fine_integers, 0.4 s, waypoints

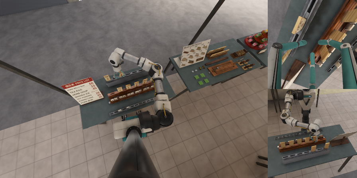R 555 46 266, -1 0 -100, -99 -14 1, 41, tips 0 -27 200, 23 13 200, -23 14 200. Base. Camera 34 -16 1159, 35 -7 -93, -20 -98 0
55458,4572,26612,23693,-20601,-124,4085,0,-2662,19988,2330,1315,19972,-2340,1366,19979,0,0,0

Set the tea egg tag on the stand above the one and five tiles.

62605,2620,25068,23720,-20639,-21,4104,0,-2667,19985,2293,1367,19967,-2364,1386,19972,-6,-4,-1
